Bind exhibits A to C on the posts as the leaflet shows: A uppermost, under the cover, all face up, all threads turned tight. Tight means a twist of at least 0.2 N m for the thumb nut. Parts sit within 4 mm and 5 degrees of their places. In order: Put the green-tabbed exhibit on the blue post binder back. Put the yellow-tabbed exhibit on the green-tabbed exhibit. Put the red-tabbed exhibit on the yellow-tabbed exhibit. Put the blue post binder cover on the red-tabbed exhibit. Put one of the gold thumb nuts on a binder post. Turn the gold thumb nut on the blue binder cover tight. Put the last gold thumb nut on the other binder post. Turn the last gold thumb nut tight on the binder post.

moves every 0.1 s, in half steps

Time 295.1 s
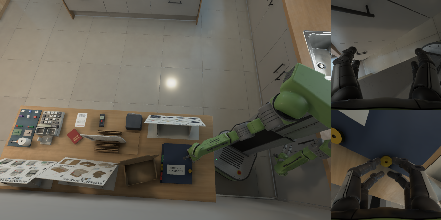C569 R550846289499600500466500594021t518483647i518519647m482510644r482489644e621768316 L743876302554557562468582452126t519574647i518426646m482426647r482574647e737774290

R502498482500624500500
R499498484500592500500t500510496i500484494
R499500493500544500500i500483494m500496499r500504499
Rt500505498i500492497m500498499r500502499
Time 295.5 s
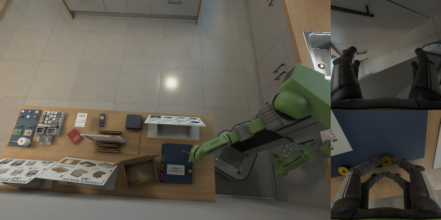C569 R550846287500600500529500596020t518483646i518519647m482507642r482493642e620767315 L743876302553557562468582452126t519574647i518426646m482426647r482574647e737774290

R501498499t500499500i500500501m500501500r500499500
Rt500499500i500501500
Rt500498500i500501500m500502500r500498500
Rt500498500i500501499m500503500r500497500
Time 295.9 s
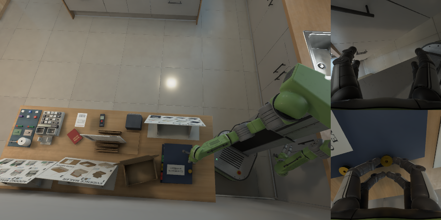C569 R550845286500600500529500596024t518481646i518522647m482508642r482492642e620767315 L743876302553557562468582452126t519574647i518426646m482426647r482574647e737774290

Rt500496500i500503499m500504500r500496500
Rt500495500i500505499m500511502r500489502
Rm500512503r500488503
Ri500501500m500511503r500489503
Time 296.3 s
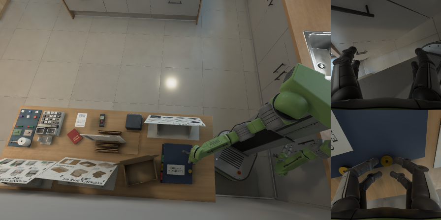C569 R550846286500600500529500596034t518476646i518526646m482519645r482481645e620767315 L743876302553557562468582452126t519574647i518426646m482426647r482574647e737774290

Rm500507502r500493502
R501500507500470500500
R502500514500422500500t501499500m500502501r500498501
R501498518500388500500m500502501
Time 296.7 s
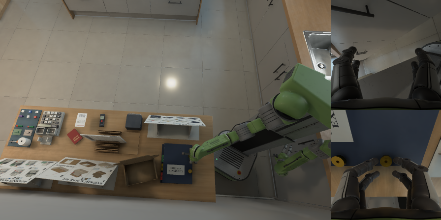C569 R550846288500600500493500600034t518476646i518525646m482524646r482476646e620767315 L743876302553557562468582452126t519574647i518426646m482426647r482574647e737774290

R497496517500378500500
R492498515500376500500
R490498515500376500500
R487500512500376500500
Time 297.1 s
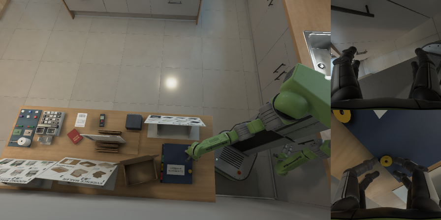C569 R549845292500600500418500557034t519475646i518525646m482525647r482475647e621769316 L743876302553557562468582452126t519574647i518426646m482426647r482574647e737774290

R483498508500376500500e490516498 Le499500499
R483498505501376501500
R482498501501378501500
R483500497500378500500
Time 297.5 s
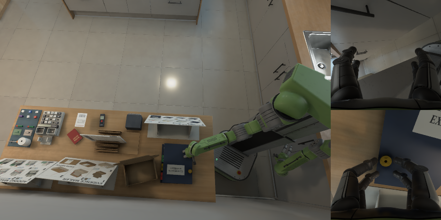C569 R545845292499600500404499472034t519475646i518525646m482525647r482476647e618771315 L743876302553557562468582452126t519574647i518426646m482426647r482574647e737774290

R483500494501376499500
R485498490500376500500
R488498484500376500500
R493500484501378501500
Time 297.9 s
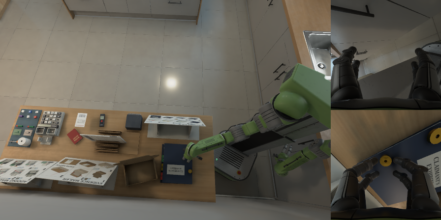C569 R542845290500600500463500407034t519475646i518525646m482525647r482476647e615772314 L743876302553557562468582452126t519574647i518426646m482426647r482574647e736774290

R496498481501378501500
R499498482500376500500
R505498482500376500500
R509500483500376500500
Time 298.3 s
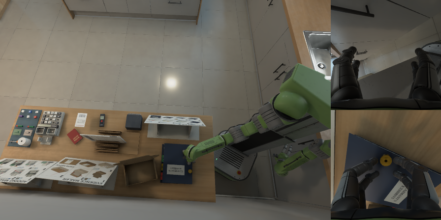C569 R542845286499600500549500413034t519475646i518525646m482525647r482476647e614773313 L743876302553557562468582452126t519574647i518426646m482426647r482574647e736774290

R510500485500376500500
R513500488501376501500
R517500492501378501500
R520500495500378500500
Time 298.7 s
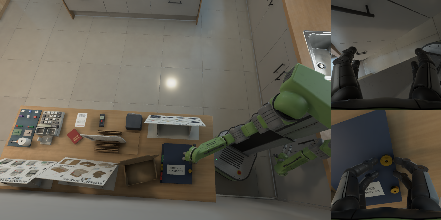C569 R544845284499600500596501473034t519475646i518525646m482525647r482476647e616775313 L743876302553557562468582452126t519574647i518426646m482426647r482574647e736774290

R521500499501376499500m500499500
R520500503501376499500t500504500i500496500m500495500r500505500
R517500506500378500500
R513500507500408500500t500504500i500496500m500495500r500505500
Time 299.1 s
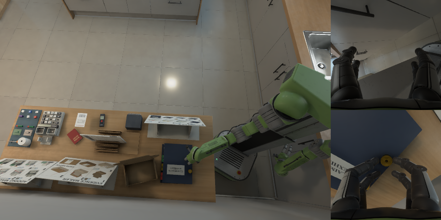C569 R549845284500600500576500565028t519479646i518522646m482521647r482479647e619776314 L743876302553557562468582452126t519574647i518426646m482426647r482574647e736774290

R507500504500456500500t500504500i500496500m500495500r500505500
Rt500504500i500501500m500496500r500504500
R500500500500500500500t500504500
Rt500504498i500491497m500492497r500508497
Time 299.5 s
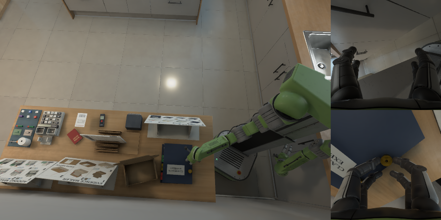C569 R549845285500600500569500573025t519482647i518523647m482516647r482484647e620776315 L743876302553557562468582452126t519574647i518426646m482426647r482574647e736774290

R496500498500530500500t500510496i500481494m500484493r500515493
R490500495500580500500i500482494m500486494
R483498494500612500500t500510496r500509496
R480498494500622500500t500511495i500483494m500493497r500507497
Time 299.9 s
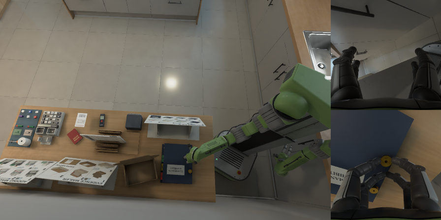C569 R547845284500600500597500523020t519483646i518519646m482506642r482494642e618775314 L743876302553557562468582452126t519574647i518426646m482426647r482574647e736774290

R480498499500624500500t500513495i500480493m500491496r500509497e483498494
R480498502499624501500t500513495i500479492m500490496r500510496
R481498507499624501500t500515494i500477491m500488495r500512495
R484498512500624500500
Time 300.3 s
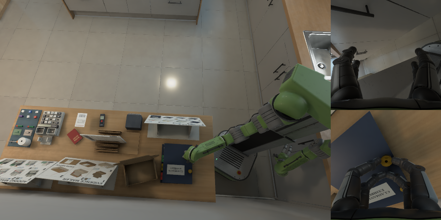C569 R543845285500600500578500438020t519484645i518519646m482506643r482494642e615775313 L743876302553557562468582452126t519574647i518426646m482426647r482574647e737774291

R487498515500624500500
R491498517500624500500
R495500518500622500500t500513495i500478491m500490495r500510495
R499498520500622500500t500512495i500479492m500491495
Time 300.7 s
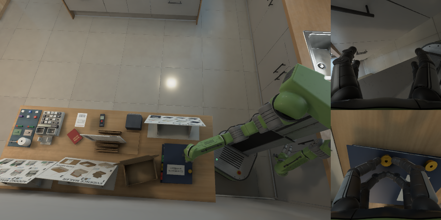C569 R541846288500600500512500401020t519484646i518519646m482505643r482494643e613773313 L743876302553557562468582452126t519574647i518426646m482426647r482574647e737774291

R504498519500624500500t500512496i500480493m500491496r500509496
R508500517500624500500i500481493m500492496r500508496
R512500516500624500500e514500506
R515500513500624500500t500511496i500483494m500493497r500507497e517500506
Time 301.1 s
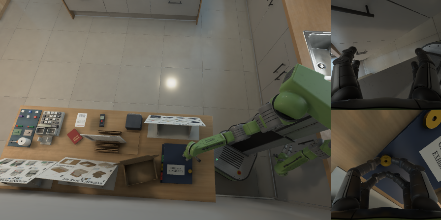C569 R543845292500600500422499437020t519483646i518519646m482506643r482494643e616772315 L743876302553557562468582452126t519574647i518426646m482426647r482574647e737774291

R518500510500624500500t500510496i500485495m500495498r500505498e517496506
R520500506500624500500t500509496i500486495m500496498r500504498e515494505
R520500501500624500500t500508497i500487496m500497499r500503499
R519500496500624500500i500488496m500498499r500502499
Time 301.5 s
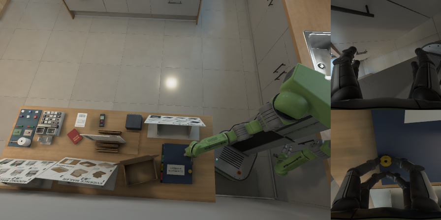C569 R547845293499600500401499511020t519482646i518519646m482506643r482494643e619771316 L743876302553557562468582452126t519574647i518426646m482426647r482574647e736774290

R519500493500624500500t500510497i500487496m500497499r500503499
R517500489500624500500i500487495m500496498r500504498
R513500485499624499500
R509500483499624499500t500508497i500488496r500503499
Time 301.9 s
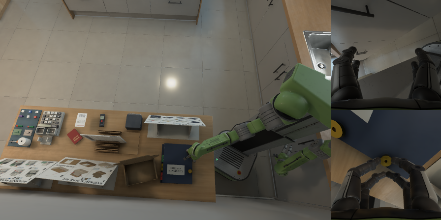C569 R550845290500600500446500584020t519483646i518519646m482506643r482494643e621768316 L743876302553557562468582452126t519574647i518426646m482426647r482574647e736774290

R505500482500624500500t500507497i500489496m500498499r500502499
R501500480500622500500i499490497m500499500r500501500
R499500484500592500500t500507498
R499500493500544500500t500508497i499489496m500498499r500502499
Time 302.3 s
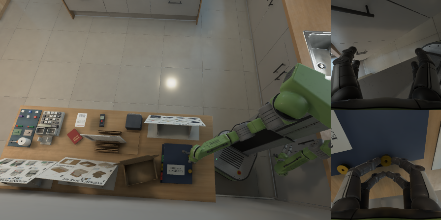C569 R550846287500600500525500597021t518483646i518519646m482507644r482493643e620766315 L743876302553557562468582452126t519574647i518426646m482426647r482574647e736774290

R500500497500512500500t500504499i500495498m500499499r500501499
Rt500499500i500499500m500500499r500500499
Ri500501500m500501500r500499500
Rt500498500i500501500m500502500r500498500
Rt500498500i500502500m500503501r500497501
Rt500497500i500503500m500504501r500496501
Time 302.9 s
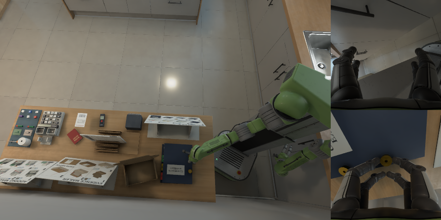C569 R550846286500600500530500595025t518480646i518522647m482509643r482491643e620766315 L743876302553557562468582452126t519574647i518426646m482426647r482574647e736774290

Rt500495500i500506500m500512502r500488502
Ri500504500m500513502r500487502
Ri500501500m500511502r500489502
Rm500507501
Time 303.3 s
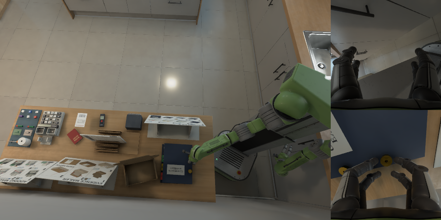C569 R550846286500600500530500596034t518476646i518526647m482521646r482479645e620766315 L743876302553557562468582452126t519574647i518426646m482426647r482574647e736774290

R500500506500468500500r500497501e506508503
R501498513500420500500r500498501
R501498518500388500500
R499498520500378500500
